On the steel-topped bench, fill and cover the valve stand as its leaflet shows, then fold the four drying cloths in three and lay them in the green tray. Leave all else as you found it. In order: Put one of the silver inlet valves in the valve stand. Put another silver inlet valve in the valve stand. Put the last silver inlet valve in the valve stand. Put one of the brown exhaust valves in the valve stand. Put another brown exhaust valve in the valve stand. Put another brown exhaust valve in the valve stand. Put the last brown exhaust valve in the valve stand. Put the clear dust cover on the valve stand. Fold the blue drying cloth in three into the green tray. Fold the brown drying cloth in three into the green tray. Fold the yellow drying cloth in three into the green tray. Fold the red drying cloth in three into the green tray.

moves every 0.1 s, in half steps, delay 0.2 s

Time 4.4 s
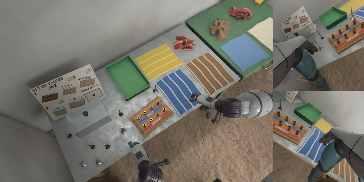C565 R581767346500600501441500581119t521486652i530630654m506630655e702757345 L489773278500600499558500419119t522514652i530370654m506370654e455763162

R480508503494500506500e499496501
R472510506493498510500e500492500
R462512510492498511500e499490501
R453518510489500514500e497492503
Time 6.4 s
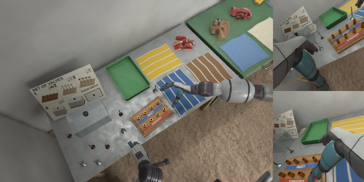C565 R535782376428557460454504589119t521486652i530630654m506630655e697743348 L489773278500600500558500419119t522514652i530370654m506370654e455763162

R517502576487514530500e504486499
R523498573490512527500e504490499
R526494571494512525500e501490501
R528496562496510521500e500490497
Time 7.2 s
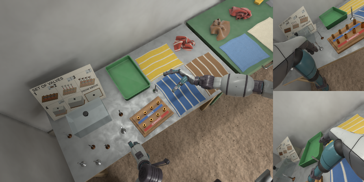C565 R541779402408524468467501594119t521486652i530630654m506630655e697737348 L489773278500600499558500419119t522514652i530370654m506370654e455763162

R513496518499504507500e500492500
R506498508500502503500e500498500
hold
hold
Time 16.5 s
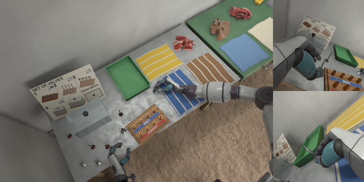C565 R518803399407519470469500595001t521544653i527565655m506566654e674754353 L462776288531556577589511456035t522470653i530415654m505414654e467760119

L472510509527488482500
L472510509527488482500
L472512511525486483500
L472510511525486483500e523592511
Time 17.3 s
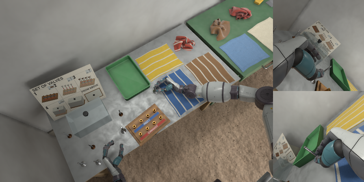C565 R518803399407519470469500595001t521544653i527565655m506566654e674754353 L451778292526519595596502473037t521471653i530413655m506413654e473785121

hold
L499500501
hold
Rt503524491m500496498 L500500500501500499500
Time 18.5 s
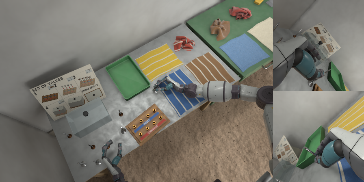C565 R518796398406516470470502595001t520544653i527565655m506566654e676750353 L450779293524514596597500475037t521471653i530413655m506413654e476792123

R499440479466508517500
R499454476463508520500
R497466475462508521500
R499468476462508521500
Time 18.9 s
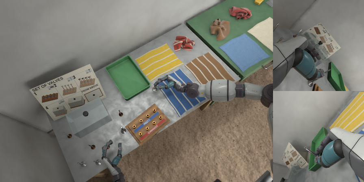C565 R518783395404500473474520594001t520544653i527565655m506566654e678744353 L450779293524514596597500475037t521471653i530413655m506413654e476792123

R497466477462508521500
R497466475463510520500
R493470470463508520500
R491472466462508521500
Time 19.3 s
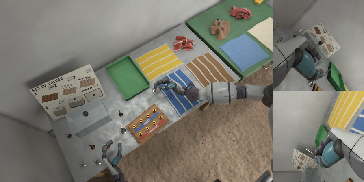C565 R517775390404479482475541588001t520544653i527565655m506566654e679743352 L450779293524514596597500475037t521471653i530413655m506413654e476792123

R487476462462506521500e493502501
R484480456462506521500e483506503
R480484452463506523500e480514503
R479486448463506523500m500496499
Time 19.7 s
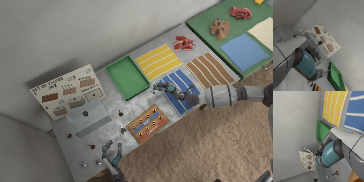C565 R515770383407463495472559576001t520544653i527565655m506566654e678743353 L450779293524514596597500475037t521471653i530413655m506413654e476792123

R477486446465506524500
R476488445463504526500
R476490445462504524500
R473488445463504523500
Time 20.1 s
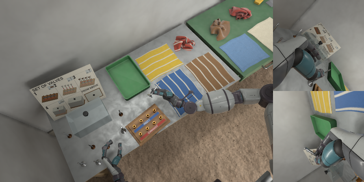C565 R511767373415449510464571560001t519544653i527565655m505567655e673749353 L450779293524514596597500475037t521471653i530413655m506413654e476792123

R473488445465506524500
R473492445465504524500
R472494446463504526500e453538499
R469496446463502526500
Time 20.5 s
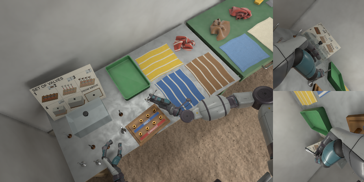C565 R507764363424440527454578542001t519544653i527565655m505567655e666756353 L450779293524514596597500476037t521471653i530413655m506413654e476792123

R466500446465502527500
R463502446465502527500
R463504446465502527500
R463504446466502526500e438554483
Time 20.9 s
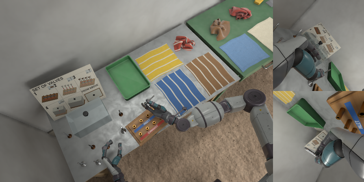C565 R501764353436437544440577523001t519544653i527565655m505567655e655765352 L450779293524514596597500476037t521471653i530413655m506413654e476792123

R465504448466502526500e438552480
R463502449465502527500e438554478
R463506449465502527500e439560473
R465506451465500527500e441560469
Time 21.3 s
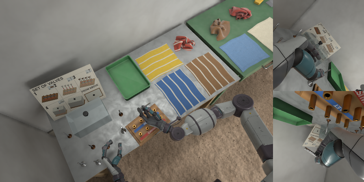C565 R494765343448439560427568505001t519544653i527565655m505567655e643776348 L450779293524514596597500476037t521471653i530413655m506413654e476792123

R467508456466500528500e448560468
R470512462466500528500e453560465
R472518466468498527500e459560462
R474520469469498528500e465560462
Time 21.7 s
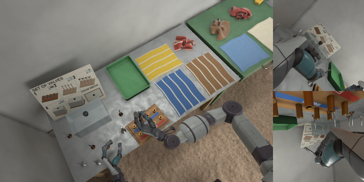C565 R487767335459447574415553491001t519544653i527565655m505567655e632788341 L450779293524514596597500476037t521471653i530413655m506413654e476792123

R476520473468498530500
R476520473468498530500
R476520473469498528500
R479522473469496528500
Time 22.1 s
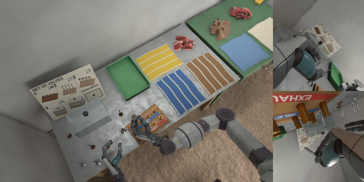C565 R483771330467458585407531480001t519544653i527565655m505567655e625800333 L450779293524514596597500475037t521471653i530413655m506413654e476792123

R480520477472498526500e477544460
R483516480475498523500
R483512483479498518500
R486512486482498516500
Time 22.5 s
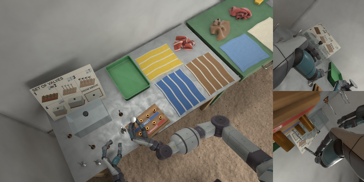C565 R479775325472471592404509474001t519544653i527565655m505567655e620810325 L450779293524514596597500476037t521471653i530413655m506413654e476792123

R490508490487498513500
R496506493492500509500
R499504496496500504500
hold
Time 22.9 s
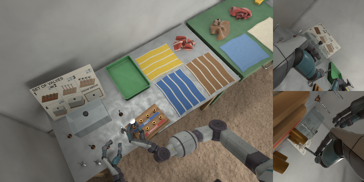C565 R477778323474479594404498473001t519544653i527565655m505567655e618815320 L450779293524514596597500475037t521471653i530413655m506413654e476792123

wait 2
R500502500
R500506500501500501500
R501510501503500503500
R501512501503500503500
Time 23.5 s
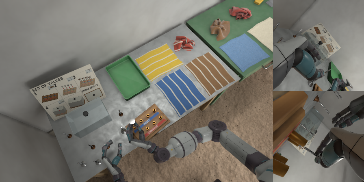C565 R476778323474479594404497473001t519544653i527565655m505567655e618816319 L450779293524514596597500475037t521471653i530413655m506413654e476792123

R501512501503500503500
R500512500503500503500
R501514501504500501500
R501512501504500501500
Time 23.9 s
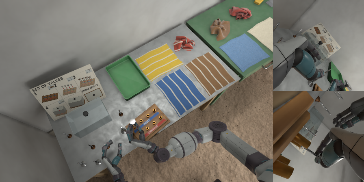C565 R477780323474477594404495473001t519544653i527565655m505567655e619817318 L450779293524514596597500475037t521471653i530413655m506413654e476792123

R501512501
R500510500
R499510499e501500501
R499510499e501498501
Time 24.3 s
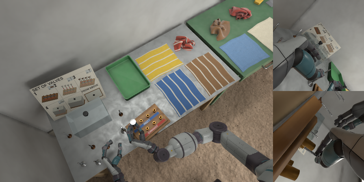C565 R477783324475475593404495473001t519544653i527565655m505567655e620818318 L450779293524514596597500475037t521471653i530413655m506413654e476792123

R500514500
R499500501
R499498501t507524491m501494497
hold
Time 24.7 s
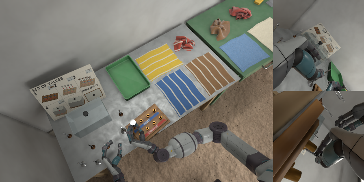C565 R477784323475474593404495472001t518544653i527565655m505567655e620818318 L450778293524514596597500475037t521471653i530413655m506413654e476792123

hold
hold
hold
hold
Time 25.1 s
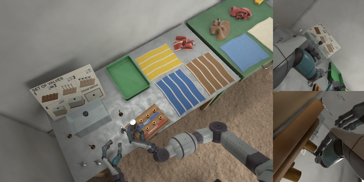C565 R477783324475475593404495473001t519544653i527565655m506567655e620818318 L450779293524514596597500475037t521471653i530413655m506413654e476792123

R499500501
R497498503
R497500503
hold
R500502500
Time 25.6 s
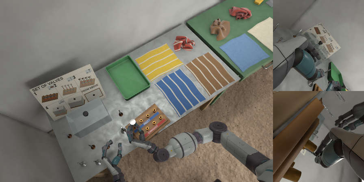C565 R476783324475475593404495473001t519544653i527565655m506567654e620818318 L450779293524514596597500475037t521471653i530413655m506413654e476792123

R500504500
R500506500
R500508500
R500508500
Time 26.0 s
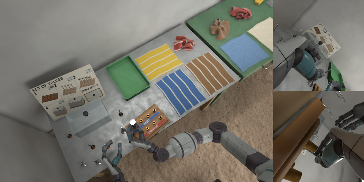C565 R476784324475475593404495473001t519544653i527565655m506567654e620818318 L450779293524514596597500475037t521471653i530413655m506413654e476792123

R500510500
R500510500
R501510499
R501508499
